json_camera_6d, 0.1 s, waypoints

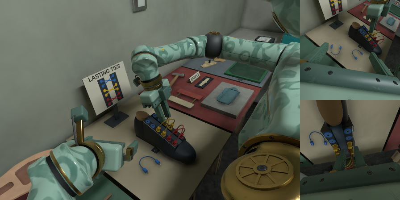R 52 59 685, 33 84 42, 55 -54 64, 23. L -96 107 494, 15 -1 99, 99 6 -15, 110. Base. Camera 549, -3 -83 -55
{"right": {"position": [0.052, 0.059, 0.685], "rotation": [-0.767, -0.014, 0.641, 0.547, -0.535, 0.643], "gripper": 0.023}, "left": {"position": [-0.096, 0.107, 0.494], "rotation": [0.059, -0.998, -0.023, 0.987, 0.062, -0.152], "gripper": 0.110}, "base": [0.000, 0.000, 0.000]}

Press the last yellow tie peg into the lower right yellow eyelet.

{"right": {"position": [0.072, 0.075, 0.684], "rotation": [-0.770, -0.013, 0.638, 0.544, -0.535, 0.646], "gripper": 0.023}, "left": {"position": [-0.096, 0.107, 0.494], "rotation": [0.057, -0.998, -0.017, 0.987, 0.059, -0.151], "gripper": 0.110}, "base": [0.000, 0.000, 0.000]}
